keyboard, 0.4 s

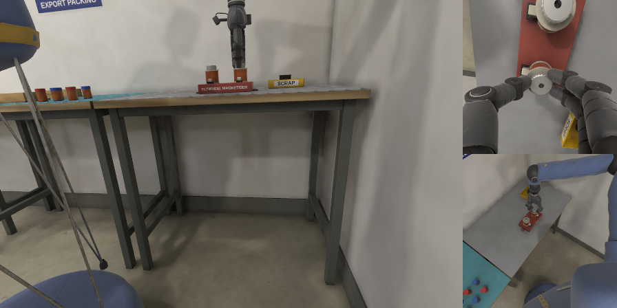R 31 -62 909, 0 100 1, 4 -1 100, 25, tips 0 -25 176, 15 20 177, -15 26 178. Base. Camera 845, -2 31 95, 100 5 0

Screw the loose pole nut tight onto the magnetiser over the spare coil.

> e6 x14
